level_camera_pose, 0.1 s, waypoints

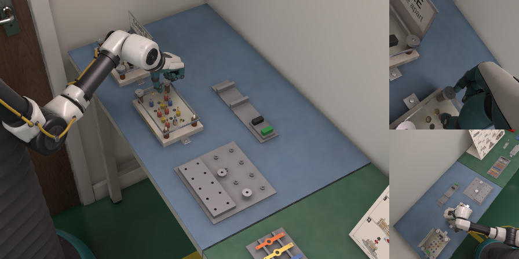R -90 1081 1169, 0 100 0, 57 0 82, 23, tips 15 23 124, 13 79 126, 6 44 74, -10 40 66, -21 39 60. Base. Camera 1145, 0 74 68, 100 1 0
R478770542500600500557500582023t500500500i500500500m500500500r500500500l500500500 B500500500

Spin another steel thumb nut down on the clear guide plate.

R477770542500600500557500582007i502483498l501499499
